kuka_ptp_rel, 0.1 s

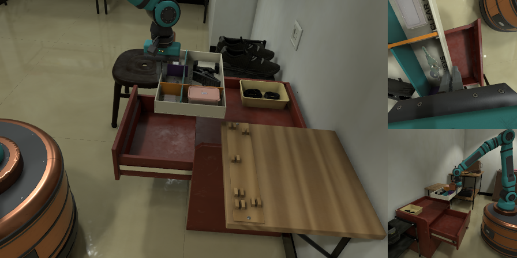R joints -27 10 120 0 50 -62, 599 276 673, 0 0 -100, -100 0 0, 4. Base. Camera 691 -646 1209, 3 78 -63, 100 3 8

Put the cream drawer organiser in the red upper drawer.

PTP_REL {A1 -1.98, A2 -0.05, A3 0.70, A4 -0.03, A5 -0.64, A6 2.00}
GRIP(0.0)
